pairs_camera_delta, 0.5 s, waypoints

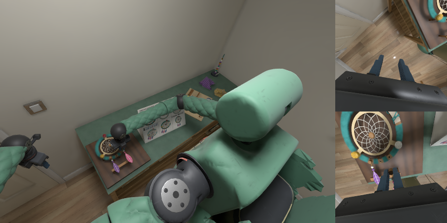R -300 239 991, -15 63 76, 76 -42 50, 12. L -628 266 756, -16 63 76, 97 24 0, 42. Base. Camera 1130, 16 -63 -76

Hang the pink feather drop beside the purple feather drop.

R: position x=-45 y=+35 z=+14 rotation rx=-0.3 ry=+0.4 rz=+1.2 grip=-12 | L: position x=+0 y=+0 z=+0 | base forward=+0 left=+0 turn_left=+0.0
